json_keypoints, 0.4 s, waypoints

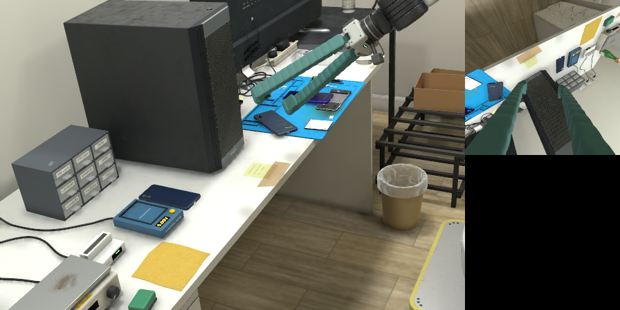R 677 319 213, 77 21 -60, 22 80 56, 119. Camera -44 1710 922, 47 -74 -48, -87 -48 -11
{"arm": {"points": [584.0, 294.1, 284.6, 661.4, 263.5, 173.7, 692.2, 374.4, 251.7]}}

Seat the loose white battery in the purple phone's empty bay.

{"arm": {"points": [601.3, 204.1, 266.8, 669.6, 194.3, 153.3, 722.7, 249.6, 237.7]}}
